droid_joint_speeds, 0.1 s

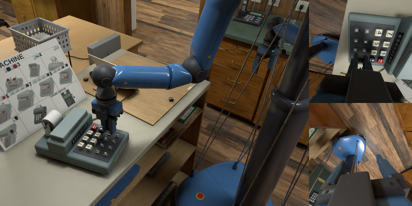R joints 0 -37 131 0 -94 0, 210 -214 945, 0 0 -100, 0 -100 0, 94. L joints 83 7 96 0 -103 45, 134 611 949, 1 0 -100, 79 61 0, 18. Torso joints 829. Base. Camera -570 818 1636, 69 -38 -62, -46 -89 3

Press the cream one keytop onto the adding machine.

[0.01, 0.00, 0.00, 0.00, 0.00, -0.01, 0.00, 0.27, 0.44, -0.66, -0.01, 0.22, -0.03, 1.00, 0.000, 0.000, 0.000, 0.00]
